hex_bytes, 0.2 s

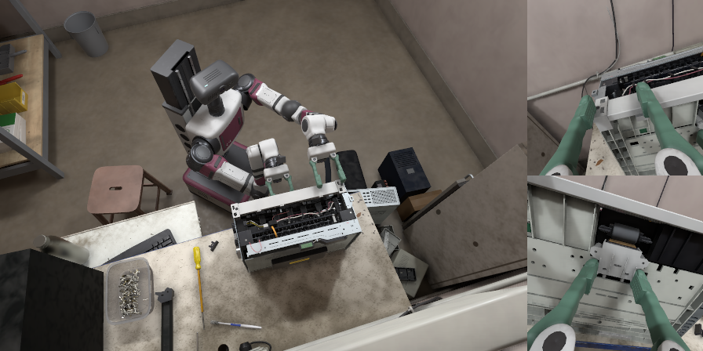R 34 1057 405, 24 0 -97, -97 1 -24, 49. L 182 951 426, 22 5 -97, -97 4 -22, 61. Camera 1216, -3 90 43, 100 3 0

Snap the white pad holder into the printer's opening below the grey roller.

7F37FF7E48008008009238007FF800800800800665
